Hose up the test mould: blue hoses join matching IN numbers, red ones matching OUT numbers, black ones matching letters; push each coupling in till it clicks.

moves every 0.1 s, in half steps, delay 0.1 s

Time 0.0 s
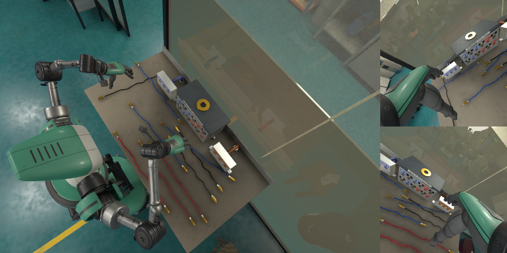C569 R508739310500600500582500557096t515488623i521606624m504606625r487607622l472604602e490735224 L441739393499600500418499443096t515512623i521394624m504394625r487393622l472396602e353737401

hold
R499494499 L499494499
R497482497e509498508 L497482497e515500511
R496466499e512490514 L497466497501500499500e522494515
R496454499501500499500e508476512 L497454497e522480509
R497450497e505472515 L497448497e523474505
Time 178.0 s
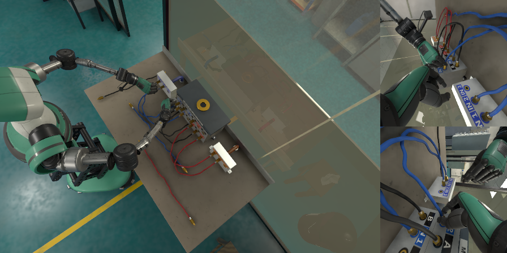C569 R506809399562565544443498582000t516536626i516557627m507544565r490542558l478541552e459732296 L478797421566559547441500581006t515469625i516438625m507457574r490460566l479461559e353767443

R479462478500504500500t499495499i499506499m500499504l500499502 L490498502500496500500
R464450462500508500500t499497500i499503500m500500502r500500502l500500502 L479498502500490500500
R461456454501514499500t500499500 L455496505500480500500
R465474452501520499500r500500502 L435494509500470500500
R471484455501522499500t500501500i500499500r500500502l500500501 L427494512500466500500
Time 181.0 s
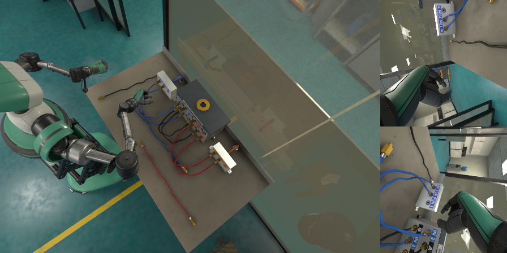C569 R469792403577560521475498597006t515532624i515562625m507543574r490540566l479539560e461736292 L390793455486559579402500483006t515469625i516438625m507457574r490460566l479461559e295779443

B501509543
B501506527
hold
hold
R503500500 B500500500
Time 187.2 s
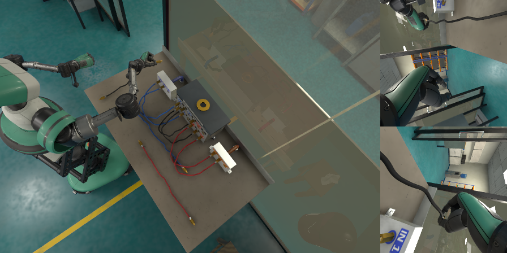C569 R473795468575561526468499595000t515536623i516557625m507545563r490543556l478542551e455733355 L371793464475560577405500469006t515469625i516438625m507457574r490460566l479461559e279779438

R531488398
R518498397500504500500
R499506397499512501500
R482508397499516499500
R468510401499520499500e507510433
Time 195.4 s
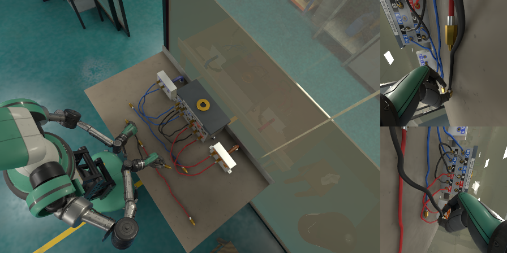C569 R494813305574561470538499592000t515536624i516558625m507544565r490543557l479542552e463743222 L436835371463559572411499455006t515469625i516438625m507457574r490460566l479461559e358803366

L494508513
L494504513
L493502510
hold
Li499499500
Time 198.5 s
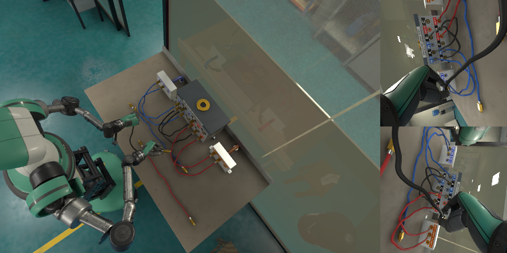C569 R492796322580560498503499600000t515536624i516558625m507544565r490543558l479542552e462738220 L450802377501559580400499502000t515462625i516442627m507455563r490457557l478459551e358794384

R499496518500488500500t501510497i502490497 L515474508500516500500
R499498507t500506498i500494498 L506488503
Rm500500501 L500496500
Rr500500501l500500501
Rm499499502
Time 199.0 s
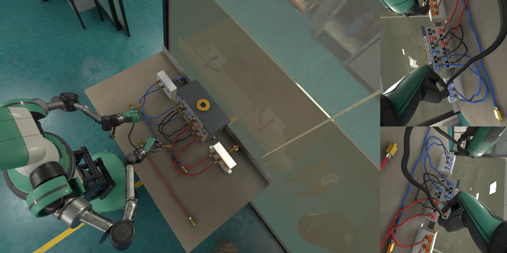C569 R491796327579560506493499600001t515536624i516557625m507545563r490542556l478542551e463737221 L454796378512559580401499516000t515462625i516442627m507455562r490457557l478459551e357791388

hold
hold
L499502501
hold
hold
hold
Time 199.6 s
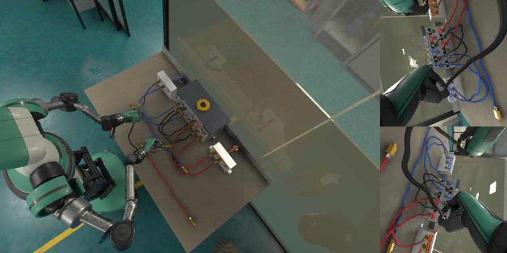C569 R491796327579560506493499600000t515536624i516558625m506544565r490542557l478542552e463737221 L454796379512559580401499516000t515462625i516442627m507455562r490457557l478459551e357791388

B501496500
B504485500
B508471500
B512458500
B514449500
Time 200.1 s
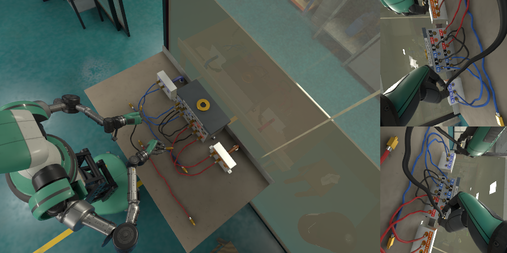C569 R497795322580560506493499600000t515536624i516558625m506544565r490542557l478542552e468737217 L459796374512560579401500516000t515462625i516442627m507455562r490457557l478459551e362791384

B514446500
B513451500
B511460501
B508473501
B503488500
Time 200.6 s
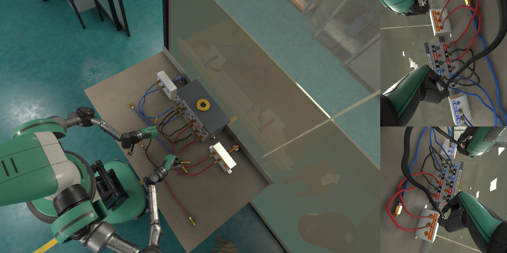C569 R520796304579561506493498600000t515536624i516558625m506544565r490542557l478542552e489737199 L482796356512559580401499515000t515462625i516442627m507455562r490457557l478459551e383791367

hold
hold
hold
hold
hold
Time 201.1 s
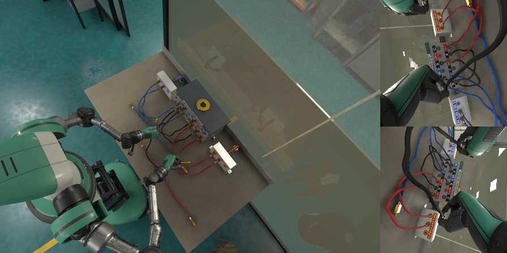C569 R519795304580560506493499600000t515536624i516558625m506544565r490542557l478542552e491737198 L481796356512559580401499516000t515462625i516442627m507455562r490457557l478459551e385791365

hold
hold
hold
hold
hold
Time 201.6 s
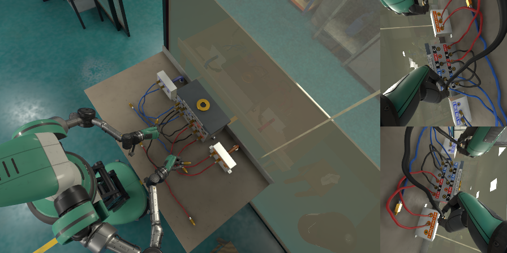C569 R520796304580560506493499600000t515536624i516558625m506544565r490542557l478542552e491737197 L482796355512559580401499516000t515462625i516442627m507455562r490457557l478459551e385791365

R497502503500496500500 L501502499500506500500
R492504509500490500500 L501504496500514500500
R485508516500482500500 L501508496500524500500
R481510524500476500500 L501510496500532500500
R481510526500474500500 L503510494500536500500
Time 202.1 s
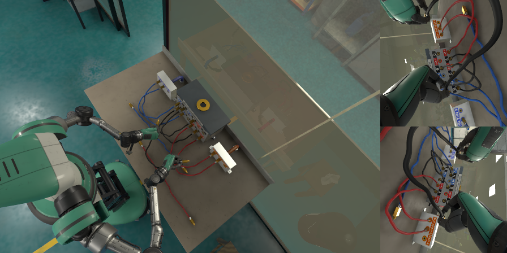C569 R518797307578560514484499599000t515536624i516558625m506544565r490542557l478542552e491737197 L483798354522559577404499529000t515462625i516442627m507455562r490457557l478459551e382791367

R481510526500474500500 L505508494500536500500
R483508528500474500500 L508508497500536500500
R487506529500474500500 L510506498499536499500
R490502532500474500500 L511502502497536500500
R493500537501472501500 L516502506499536501500
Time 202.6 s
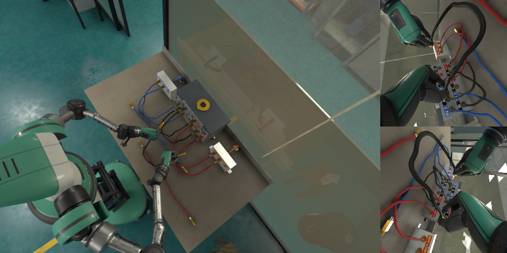C569 R513799315573560532460499592000t515536624i516558625m506544565r490542557l478542552e492737200 L486800353547559565419499559000t515462625i516442627m507455562r490457557l478459551e372786374

R502502545501472501500 L528508514500536500500
R515508549500476500500 L539518522500534500500
R532514551500482500500 L553536537499526499500
R546522550500490500500t501507498i501493498 L563552547499514499500
R553530546500496500500 L566562549500506500500
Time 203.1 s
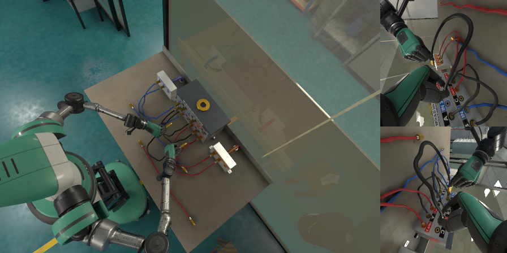C569 R517802328565560547442499581000t515536624i516558625m506544565r490542557l478542552e496735210 L497806358564559549439500579000t515462625i516442627m507455562r490457557l478459551e372778380

R554530541t501509498i502492498m500500499 L565564548
R553528540t501510497i502490497m500501499r500500499l501500499 L563566547
R551528539t501512496i502489496m500501498 L560564544
R543524533t501514496i502487495 L550554537
R532516524t501515495i502486494r499501499 L537540528
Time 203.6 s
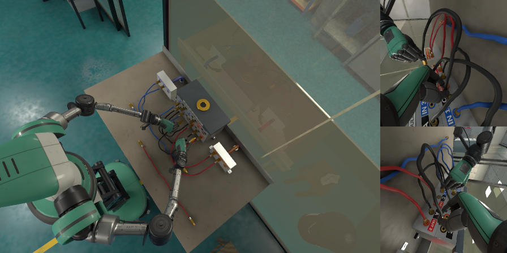C569 R532810340564560548441499581000t516536624i517557625m506545563r490542557l479542551e499739225 L514823371564559549440500580000t515462625i516442627m507455562r490457557l478459551e387777377

R518508513 L521522516
R506502505t500510497i500490497 L509508505
Rt500506498i500493498 L503502500
R500498500m500500501r500500501
Rl500500501
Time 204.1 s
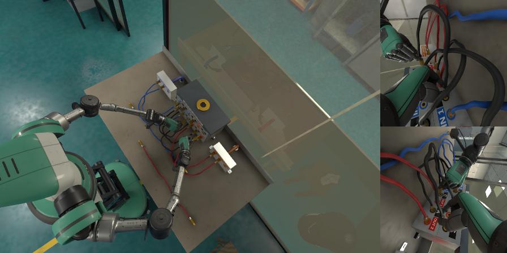C569 R536812342564560548441499581000t515536624i516558626m506545563r490543556l478542551e499741231 L519827374564559548440500580000t515462625i516442627m507455562r490457557l478459551e394774375

Rm500499502r500499501
hold
hold
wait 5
R499510499
R499518499
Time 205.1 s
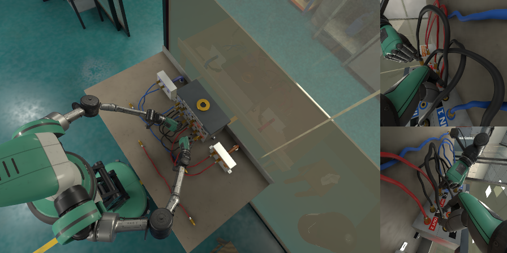C569 R536812342564560548441499581000t515536624i516558626m506544565r490542557l478542552e499741231 L519827374564559549440500580000t515462625i516442627m507455562r490457557l478459551e394774375

R500514500
R500506500
hold
hold
hold
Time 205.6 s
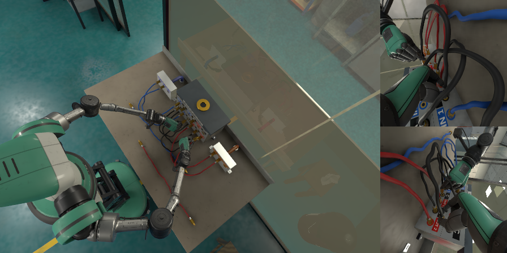C569 R536815342564560548441499581000t515536624i516558626m506544565r490542557l478542552e499744231 L519827374564559549440500580000t515462625i516442627m507455562r490457557l478459551e394774375

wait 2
L504496498
L508496500501498499500
L510496501
L507498504
L506498505
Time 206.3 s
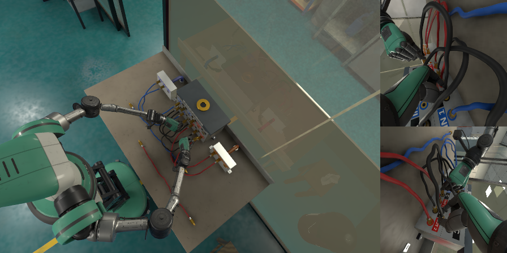C569 R536815342564560548441499581000t515536624i516558626m506544565r490542557l478542552e499744231 L520827374564559549439499579000t515462625i516442627m507455562r490457557l478459551e395775374

L502500507
L502500507
L502500507
L506500505
L510498509
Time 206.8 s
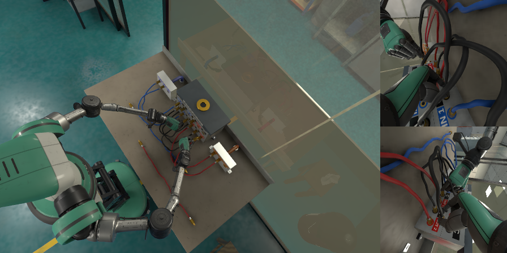C569 R536815342564560548441499581000t515536624i516558626m506544565r490542557l478542552e499744231 L521827375564559549439500580000t515462625i516442627m507455562r490457557l478459551e396773374

L513498512
L513498515501500499500
hold
L508496512
hold
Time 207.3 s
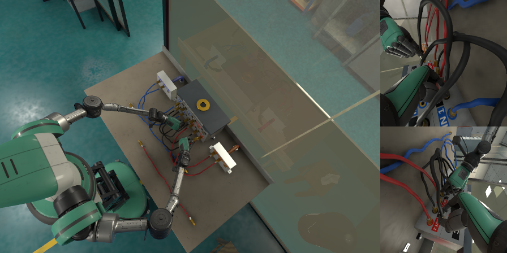C569 R536814342564560548441499581000t515536624i516558626m506544565r490542557l478542552e498744231 L523827376565559549440499580000t515462625i516442627m507455562r490457557l478459551e399772373

hold
L514498521
L518498530e520490493
L522494536e521492489
L522494536e519500485
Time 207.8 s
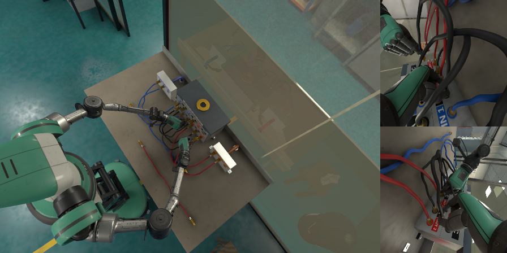C569 R535814342564560548441499581000t515536624i516558626m506544565r490542557l478542552e498744231 L524827377565559548441499580000t516463625i516443626m507455562r490457557l478459551e400771372

L522494539
L522494536
L514494526
L506496514
L499498501
